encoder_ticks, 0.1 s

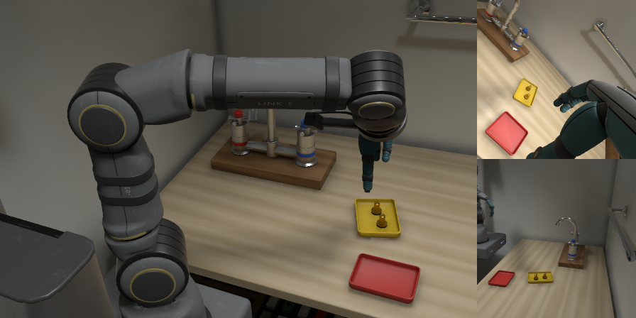R joints 56 -8 -13 102 34 75 -75, 272 -277 312, 0 0 -100, 100 2 0, 70, tips 13 -2 105, 18 80 106, 3 81 105. Torso joints 462. Base. Camera -385 -404 763, 74 40 -54, 43 -90 -8
2682,1955,1904,3205,2434,2896,1191,70,13,-2,105,18,80,106,3,81,105,462,0,0,2048

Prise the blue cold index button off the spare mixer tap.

2628,1949,1967,3214,2430,2855,1250,49,13,10,105,18,69,106,3,69,105,462,0,0,2048
